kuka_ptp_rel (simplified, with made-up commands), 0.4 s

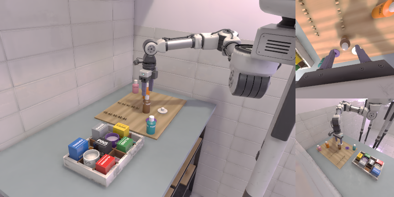R joints 65 101 -94 111 99 -82 36, 698 -76 135, 0 0 -100, 16 -99 0, 64. Torso joints 657. Base. Camera 140 711 562, 52 -74 -44, -80 -60 6

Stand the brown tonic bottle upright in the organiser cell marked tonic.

PTP_REL {A1 -0.21, A2 -0.54, A3 -0.64, A4 -0.37, A5 -0.48, A6 0.16, A7 0.04}
